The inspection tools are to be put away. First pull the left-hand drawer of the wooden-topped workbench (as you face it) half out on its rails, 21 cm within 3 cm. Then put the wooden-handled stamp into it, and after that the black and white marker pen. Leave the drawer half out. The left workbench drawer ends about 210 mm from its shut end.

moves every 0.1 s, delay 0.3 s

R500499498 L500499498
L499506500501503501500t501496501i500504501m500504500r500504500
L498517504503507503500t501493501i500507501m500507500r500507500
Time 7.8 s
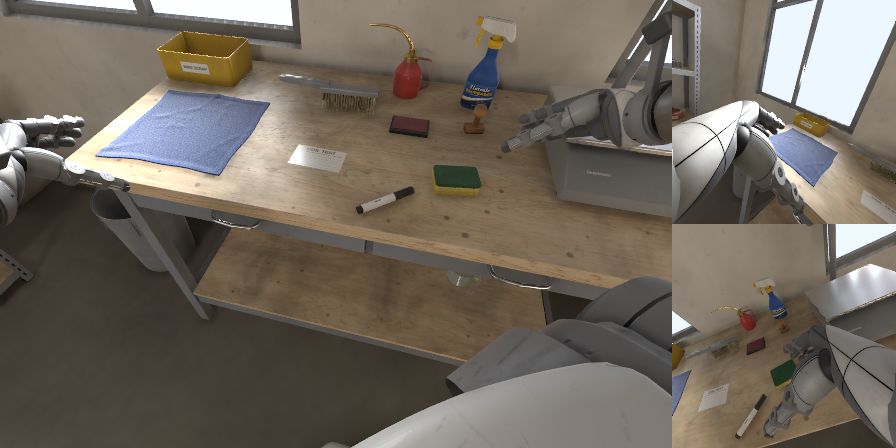C550 R570572358430562536561525575104t509490633i525612635m507613635r489613631e638589273 L416574346541558570571527436104t509510633i525388635m507387635r489387631e370601235

L496530507505512504500t502490500i500510500m500510500r500510500
L496541510507516506500t502490500i500510500m500511500r500510500
L495548512508518508500t502491500i500510500m500511500r500511500
R499499499 L495551513508518509500t502491500i500510500m500511500r500511500
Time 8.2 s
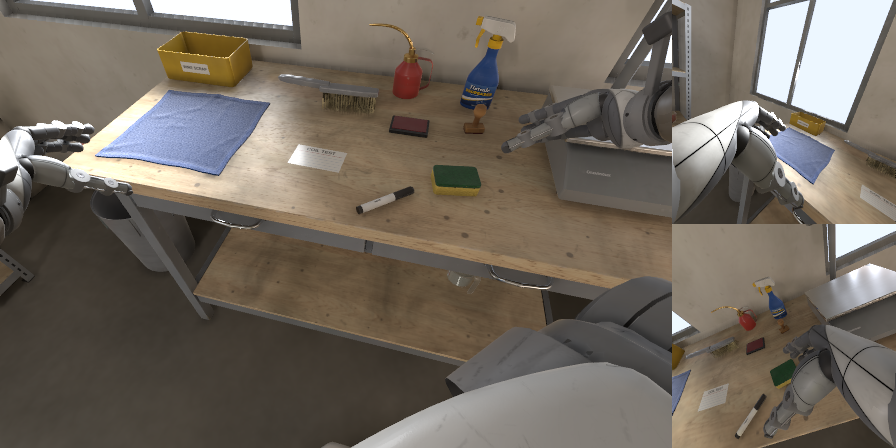C550 R570572358430562536561526575104t509490633i525612635m507613635r489613631e638589273 L416580348546557568564532430091t510503634i525396636m506394635r489394631e369602230

L495551513509515510500t502490500i500510500m500511500r500511500
L495551513511512510500t502490500i500510500m500511500r500511500
L497552511513509511500t502490500i500510500m500511500r500511500
L501552510515505512500t502490500i500510500m500511500r500511500
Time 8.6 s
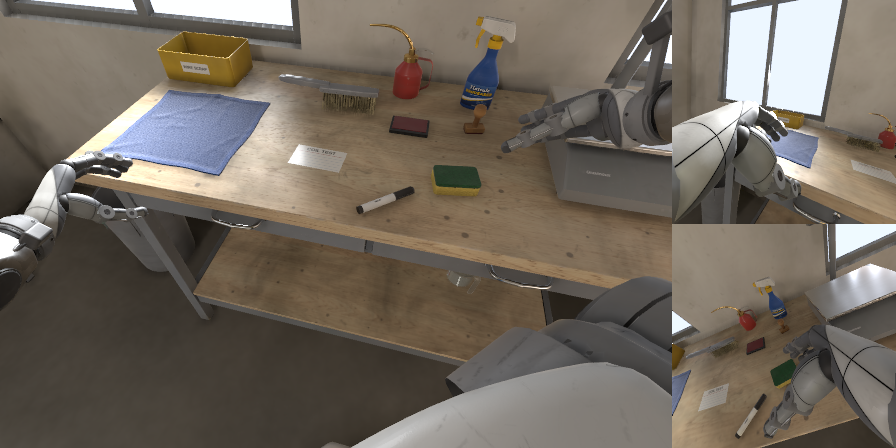C549 R570572358430562536561525575104t509490633i525612635m507613635r489613631e638589273 L415601354554557562540548422066t512491634i525409636m506409635r489408631e364597224

L512551509516502512500t502491500i500511499m500511500r500511500
L521549508518499511500t501491500i500506499m500505500r500505500
L526548507521497509500t501496500i500506500m500505500r500505500
L528547507523495508500t500497500
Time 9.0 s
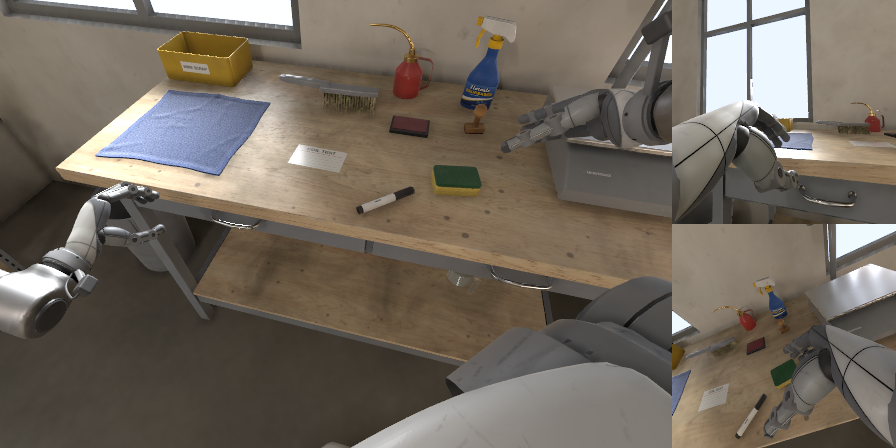C550 R570572358430562536561525575104t509490633i525612635m507613635r489613631e638589273 L416623359551552569523569431040t514478634i525421636m506423635r489422631e366598229

L528545507524494507500t500501500i500499500m500501500
L527544506523494505500t501491498i500504499m500503499e556535527
L522535504520495504500t500499500i500501500m500501500e545518533
L515525503514496503500t500499500i500501500m500501500e534507531
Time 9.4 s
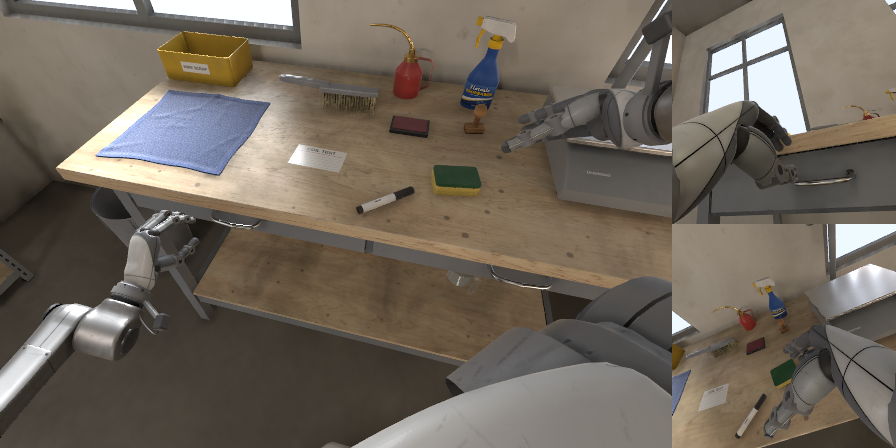C549 R570572358430562536561525575104t509490633i525612635m507613635r489613631e638589273 L426642363541532585517589458031t515474634i525427636m506427635r489427631e387621233

L508514502508498502500t500493499i499504499m500502499e522502522
Lt500500501i500499500m500499500e509500511
L500500499501500500500
hold
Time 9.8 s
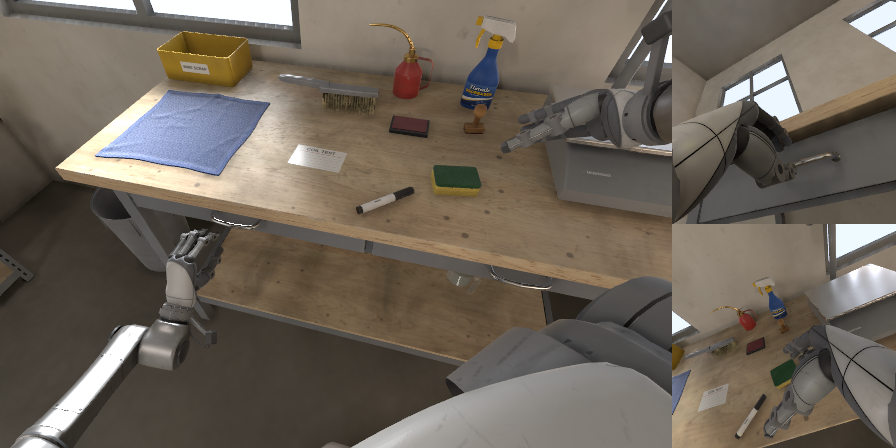C550 R570573358430562536561526575104t509490633i525612635m507613635r489613631e638589273 L433653365535514592514597480025t515470634i525429635m506429635r489427631e402626245

hold
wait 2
L499498498
hold
L499498498
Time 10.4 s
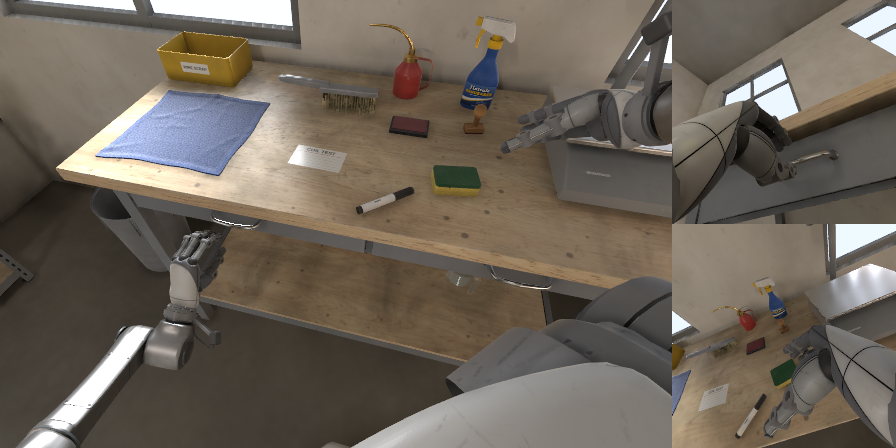C550 R570573358430562536561526575104t509490633i525612635m507613635r489613631e638589273 L433653365535514593514597480027t515471635i525427635m506427635r489427631e403626245

hold
hold
L500499501
L503500510
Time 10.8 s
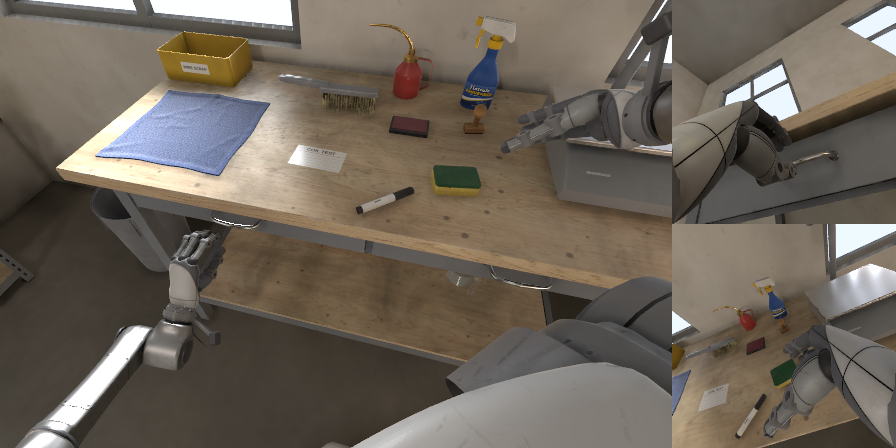C550 R570573358430562536561526575104t509490633i525612635m507613635r489613631e638589273 L433653365535514593514597480027t515471635i525427635m506427635r489427631e402626245

L507501521
L510501527e519487539
L510502527e522483542
L508501524e526484539
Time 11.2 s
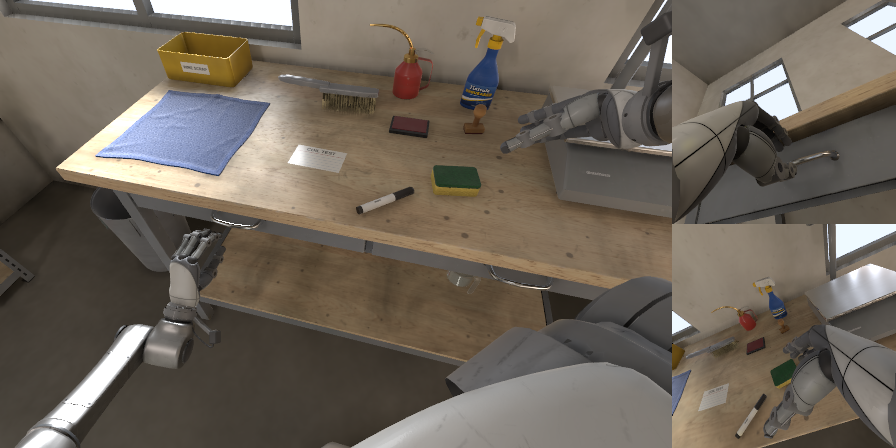C549 R570572358430562536561525575104t509490633i525612635m507613635r489613631e638589273 L434653368535514593514597480027t515471635i525427635m506427635r489427631e406625251

L507501519e528485533
L504500510e518491520
Le507496507
hold
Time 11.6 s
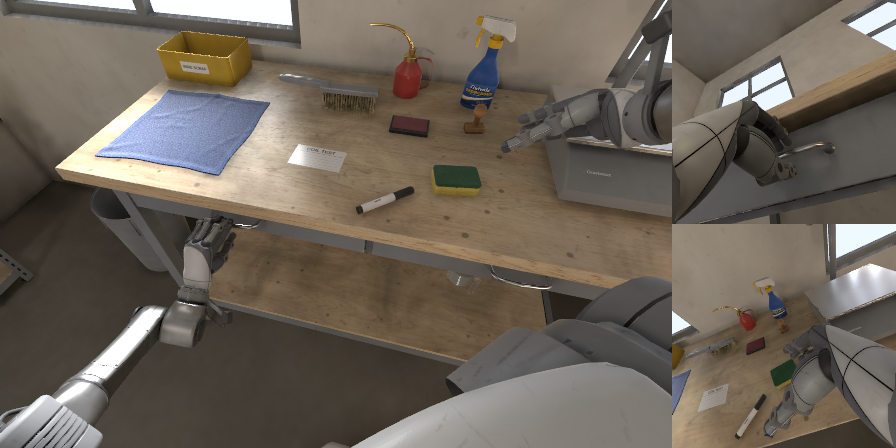C550 R570572358430562536561525575104t509490633i525612635m507613635r489613631e638589273 L438654379536513593514597481027t515471635i525427635m506427635r489427631e416618266

hold
Lt500497500i500501500m500501500r500502500
Lt501494500i500504500m500505500r500505500
Lr500505500
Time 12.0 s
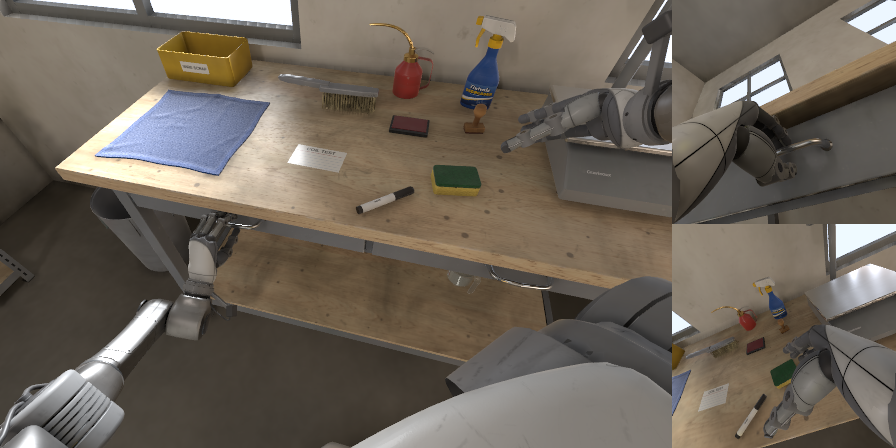C550 R570572358430562536561525575104t509490633i525612635m507613635r489613631e638589273 L438654381535514593514597480027t515471635i525427635m506427635r489427631e417617268

Lt501494500i500504500m500505500r500505500
Lt501495500i500504500m500505500r500500499
Lt501495500i500504500m500505500r500499499
Lt501495500i500505500m500505500
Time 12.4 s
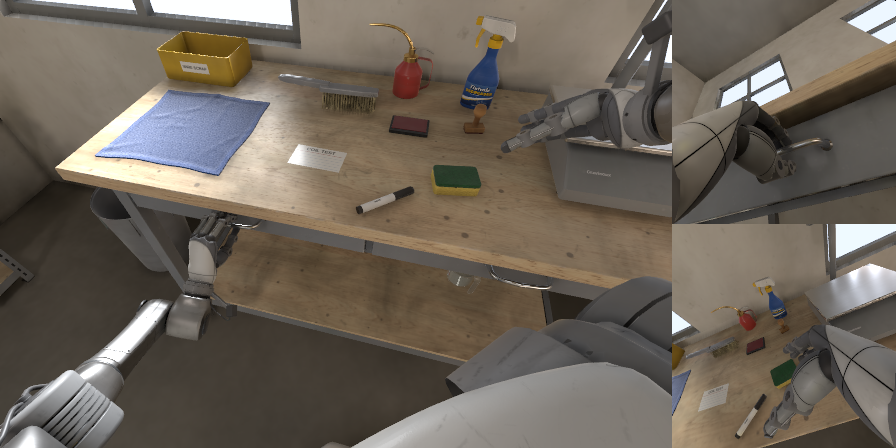C550 R570572358430562536561526575104t509490633i525612635m507613635r489613631e638589273 L438654381535514593514597480018t516465635i525431635m506432635r489430632e417617268

Lt501495500i500505500m500505500
Lt501495500i500505500m500501500
Lt501495500i500505500
L499499497i500505500m500499499
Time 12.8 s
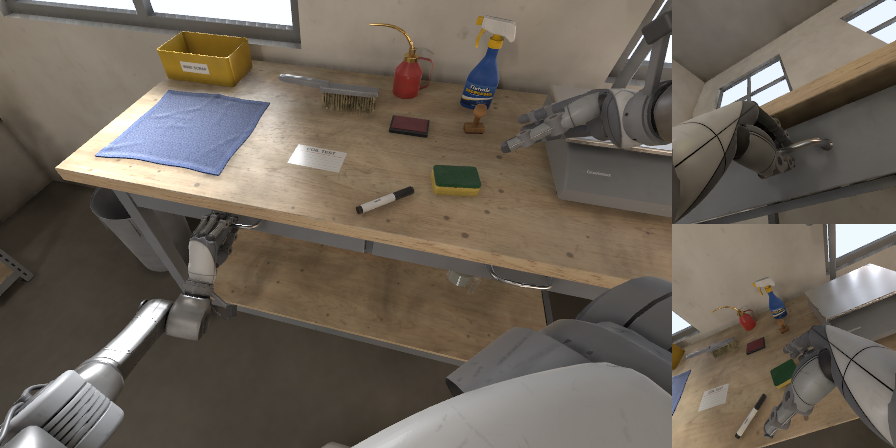C550 R570572358430562536561526575104t509490633i525612635m507613635r489613631e638589273 L438654381535514593514597480007t517459635i525436635m506437636r489429631e417617268

L498499491t501488495i499507497m500506498r500501500
L496499482t503475488i497514493m500510496r500503499
L493499472t505464479i496521489m499515493r500506498
L490499461t504465480m499513493r500505498
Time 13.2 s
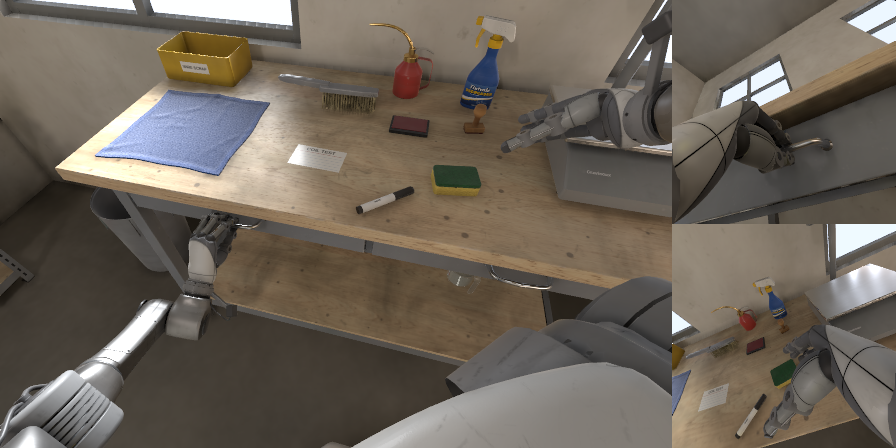C550 R570572358430562536561526575104t509490633i525612635m507613635r489613631e638589273 L438654381535514593514597480002t517456635i525439636m507437636r489429631e415618266

L488498452t504466481m499512494
L487498449t504468482i494519491r500504499
L487498450t504468482
L488498450t504467482m499510496
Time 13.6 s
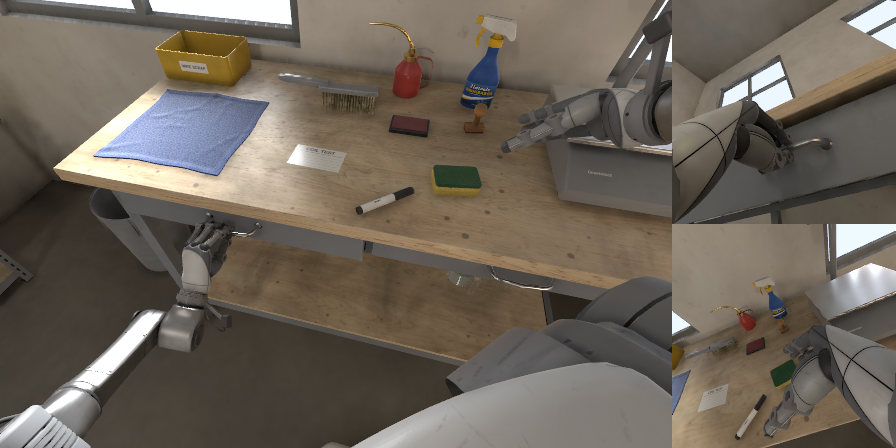C550 R570572357430562536561526575104t509490633i525612635m507613635r489613631e638589272 L436655370535515593514597480000t518452633i528441635m507440635r489430631e403623250

L488498450t504467482m499509496
L488498450t504467482i492519491
L489498453t504467482
L489498457t504468482r500504499
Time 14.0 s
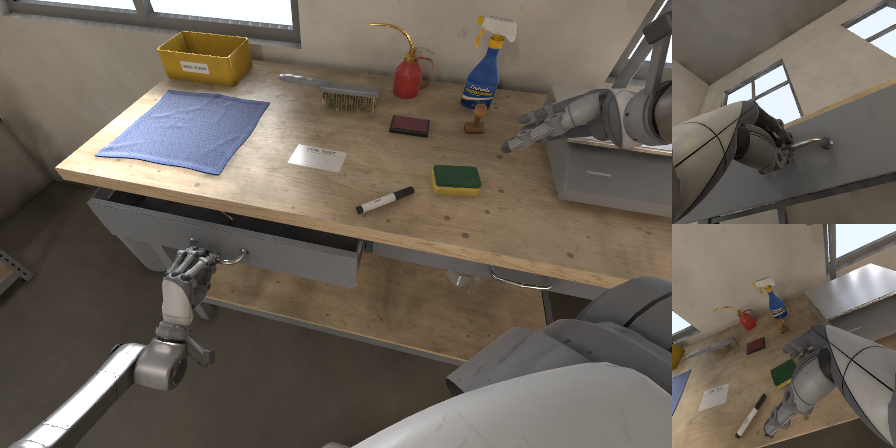C550 R570572357430562536561526575104t509490633i525612635m507613635r489613631e638589272 L431655351535515593514597479000t518452633i529441634m507441635r489431631e392625232

L491497466t504468482
L493497474t504468482
L496497484t504469482
Lt503469482
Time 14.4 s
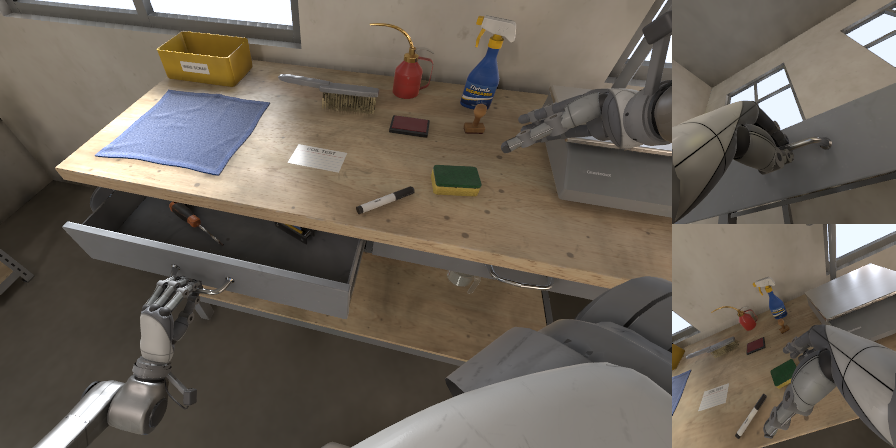C550 R570572358430562536561526575104t509490633i525612635m507613635r489613631e638589273 L427655334535515593513597479000t518451633i521441634m506441635r489431631e386624218

Lt503469482
L499497497t503469483
R500498499500500499500t500501500i500499500m500498500r500498500 Lt502476488i500516493m500505497
R502498508499500496500t501505501i500495501m500495500r500495500 Lt500492497i501505498m500502499r500501500
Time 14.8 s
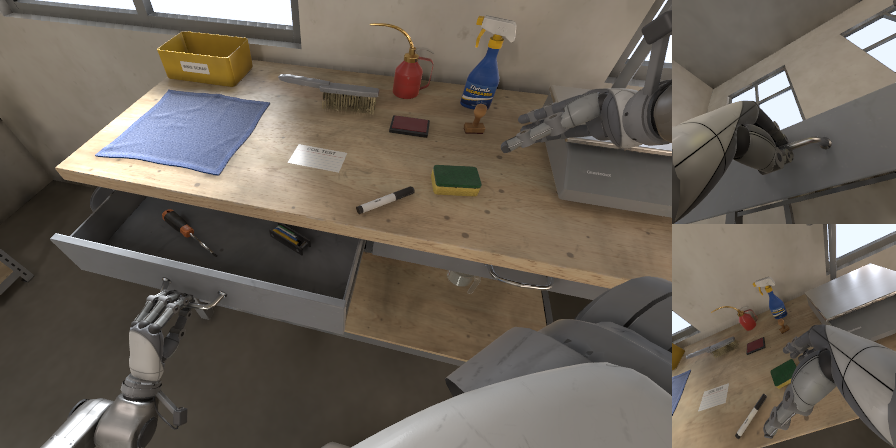C550 R570572358430562536561526575104t509490633i525612635m507613635r489613631e638589273 L426655330535514593513597480000t518451632i521441634m506442635r489432630e385624215

R505499519497499492500t501508500i500492500m500492500r500492500 Lt500500499i500499500m500499500r500499500
R508499531496499487500t502510500i500490500m500490500r500490500 Lt500500499
R510499540495499484500t502510500i500490500m500489500r500489500 L499498496i499499500m500499500r500498500
R511500545495499482500t502510500i500490500m500489500r500489500 Lt500499500m500499500
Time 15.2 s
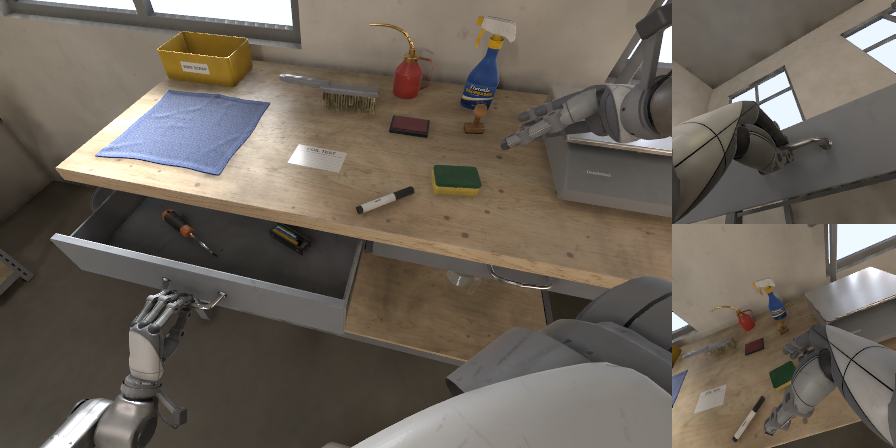C550 R571572362433566534562524575096t509495634i525607636m506608635r489608631e639585277 L426655330535514593514597480000t518453633i522440635m506441635r489432631e385624216

R512500548496499481500t502510500i500490500m500489500r500489500 Lt500500499i499497500m500497500r500497500
R513500550498499480500t502511500i500490500m500489500r500490500 Lt499508500i500492500m500493499r500493500
R513500552500498480500t502511500i500489500m500489500r500490500 L498498495t498515500i501486500m500488499r500490500
R514501553502497481500t500503500i500498500m500499500r500495500 L496497486t497519501i502486501m500486499r500488501
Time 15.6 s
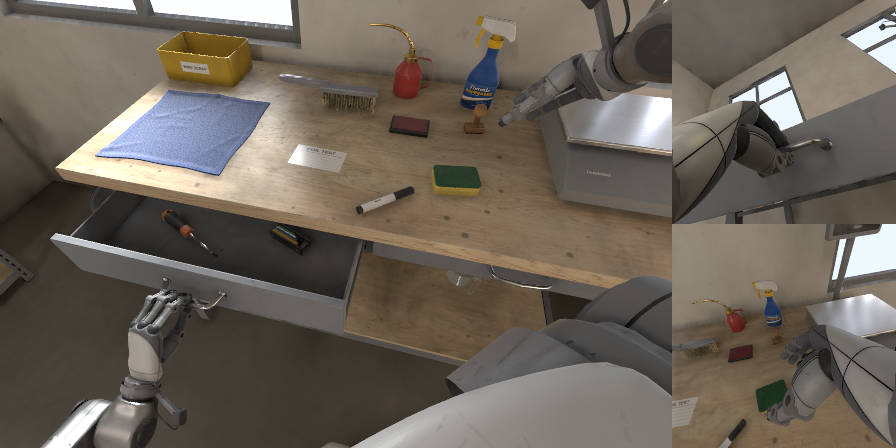C550 R576574380451583527565514575070t512508634i525593636m506594635r489594631e640566292 L426655329535514593514597480001t518455633i521438635m506439635r489429631e385624215

R514503553505496482500t501514499i500492499m500496499r500495500 L495497476t498512501i501492500m500490500r500493501
R514510550508494483500t500499500i500498500m500497500r500498500 L499497466t499505501i503499501m500497501r500497500
R513517546510492484500t500502500i500496500m500495500r500497500 L506496460m500501501r500501500
R512526540511490486500t500506500i500495500m500498500 L520496462i502502500r500502500e500499473
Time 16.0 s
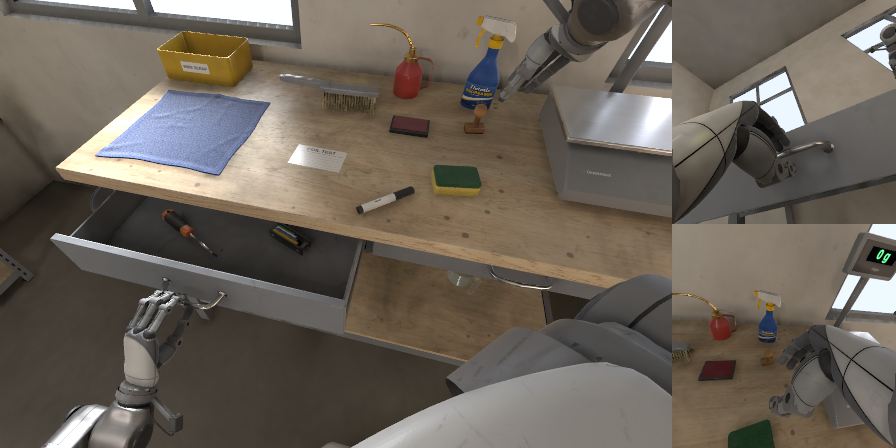C550 R583576403474593526562496578052t513518634i525585635m506586635r489585631e637548305 L424654324535514593514597480033t515473634i522423635m506424634r489417632e383623210

R511531537512488488500t502521496i499488498m500496499 L531498469r500503500e508505478
R510533533512488490500t500499500i500501500m500499500 L531499479e514511482
R509531530511488491500t499493501 L522500487r500503500e515511484
R506524522508490493500t498488502i501507501 L511500493r500503500
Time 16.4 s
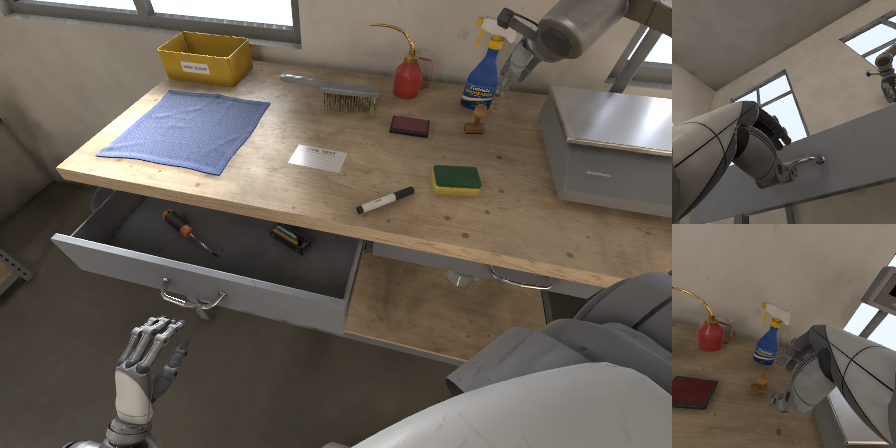C549 R589586422489593536547473584035t515528633i525577635m506581635r489582631e633542311 L432653310535514593514597480032t515474634i525425635m506425635r489418631e383623198

R504516515506493496500 Lr500503500
R501507506504496498500 Lr500503500
L499499499
R499498498 Lr500502500
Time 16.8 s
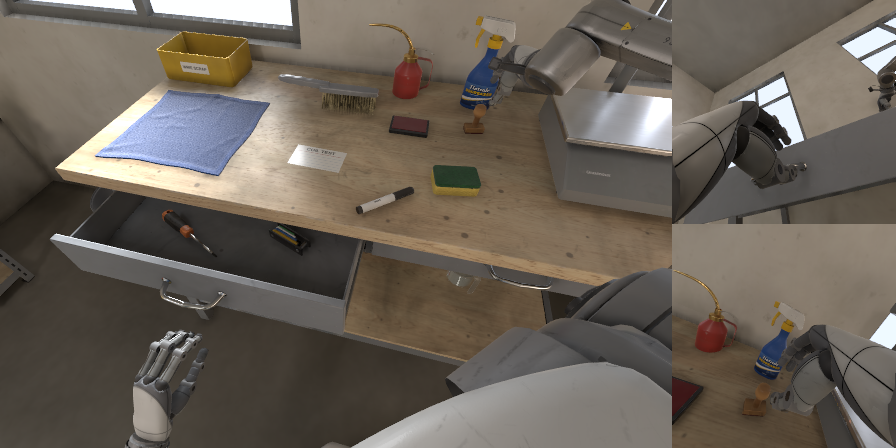C550 R592596433493589545532460586044t514521634i525581635m506581635r489582631e632548313 L437653306535514593514597480032t515474634i525425635m506425635r489422631e387626193

hold
hold
hold
R500498498 L500500499
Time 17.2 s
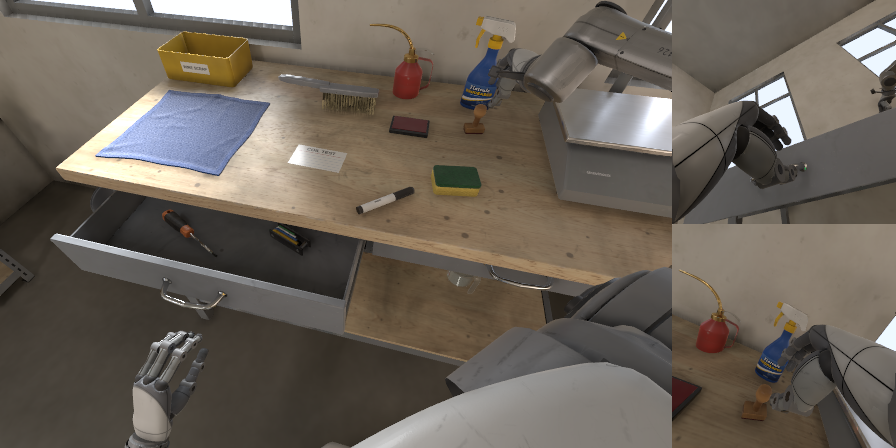C550 R592597434493588546531458585044t514520634i525581635m506581635r489582631e632549313 L438653306535514593514597480032t515474634i525425635m506425635r489425631e387626194

R500497497
hold
hold
hold
R500510503
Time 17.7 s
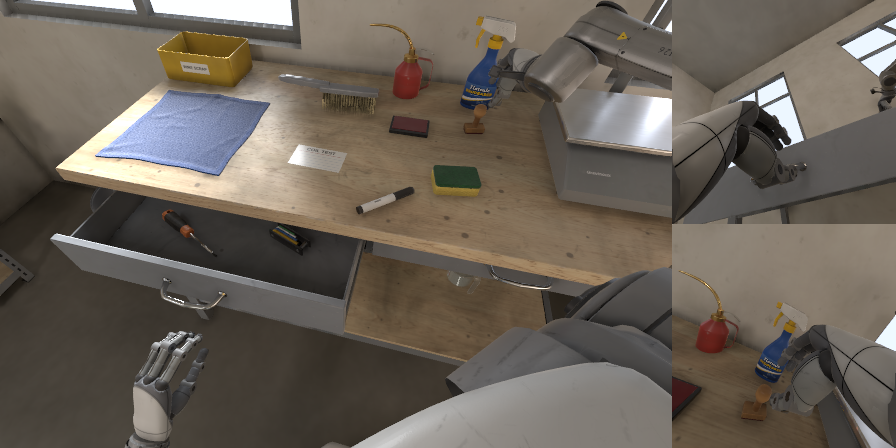C550 R592596433493588546531458585044t514520634i525581635m506581635r489582631e632549313 L438653306535514593514597480032t515474634i525425635m506425635r489425631e387626194

R499521507
R498526509
R498525508
R498522507
R498517505
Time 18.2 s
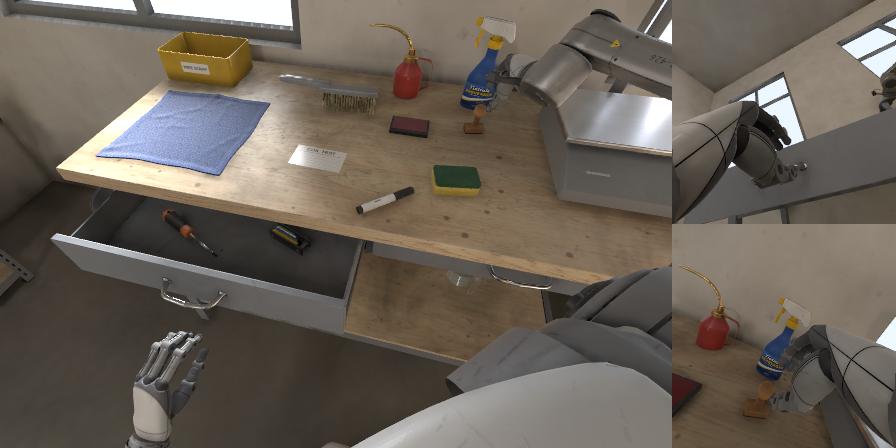C550 R592603436493589546531458586045t514520634i525581635m506581635r489582631e630555316 L438653306535514593514597480032t515474634i525425635m506425635r489425631e387626194

R498508502
L500500499
hold
hold
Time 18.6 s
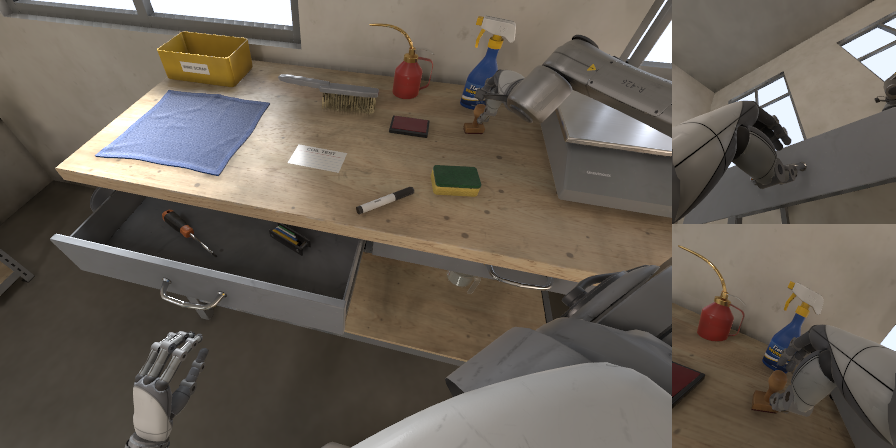C550 R591612439492589546531458586045t514520634i525581635m506581635r489582631e628563317 L438653306535514593514597480032t515474634i525425635m506425635r489425631e387626194

Rt500503500i500498500m500499500r500498500 L500499499
R500499499t501506500i500495500m500495500r500495500
Rr500495500
Rt501504500i500495500m500495500r500495500
Rt501504500i500495500m500495500r500495500
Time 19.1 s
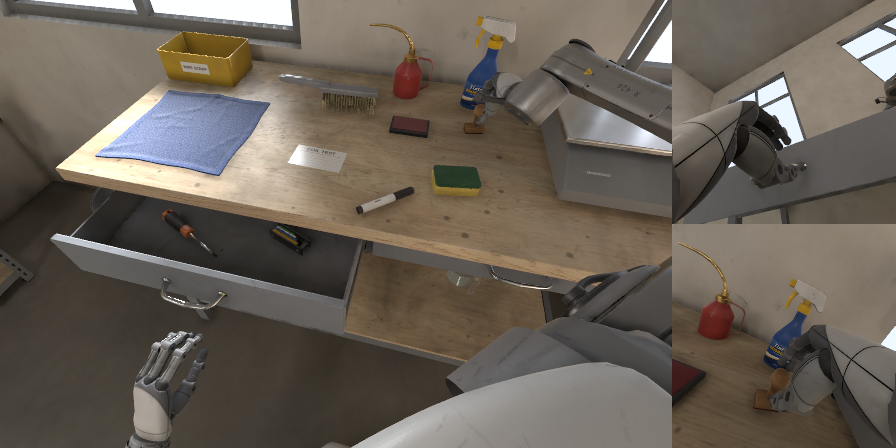C550 R591612439493588546531458585042t514522634i525580635m506580635r489581631e628563318 L438653306535514593514597480032t515474634i525425635m506425635r489425631e387626194

Ri500495500m500495500r500495500
Rt501503500i500495500m500495500r500495500
Rt501503500i500495500m500495500r500495500
Rt501504500i500497500m500495500r500495500
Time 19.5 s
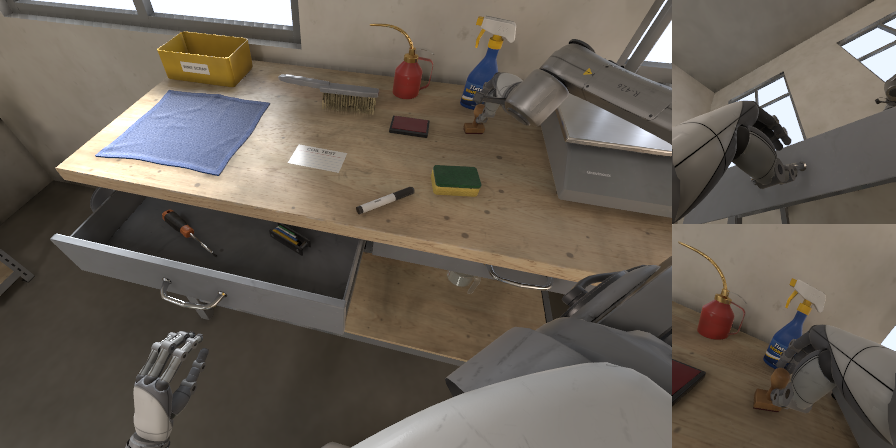C550 R591612439493588546531458585030t515528634i525573635m506573635r489574631e628563318 L438653306535514593514597480032t515474634i525425635m506425635r489425631e387626194

Rt500499500i499500500m500495500r500495500
Rt500502499i499497499m500500499r500495500
Rt501507498i499495498m500500499
Rt501508499i500495499
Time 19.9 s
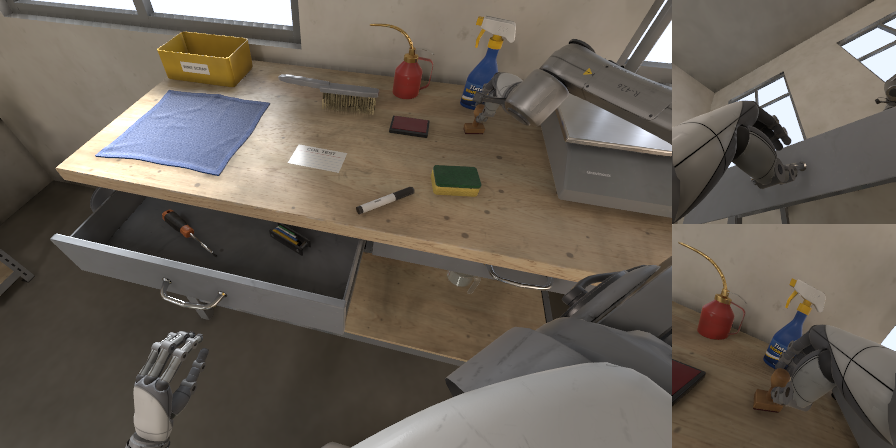C550 R591612439493588546531458585024t515529634i525570636m506568636r489568631e628563318 L438653306535514593514597480032t515474634i525425635m506425635r489425631e387626194

Rt500507499m500499500
Rt500506499
Rt500505499
Rt500506499
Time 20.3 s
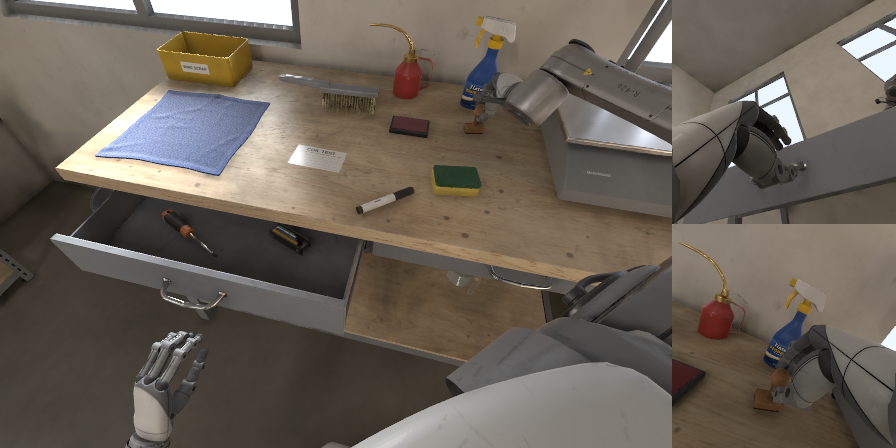C550 R591612439493588546531458585023t515530634i525570636m506569635r489564631e628563318 L438653306535514593514597480032t515474634i525425635m506425635r489425631e387626194

R500496498t500506499
R500486498t500506498m500498499e501494500
R498474497t500507498e501487501
R490467491500497500500t500507498e504478497
R479466483500493500500t500507499i499495499
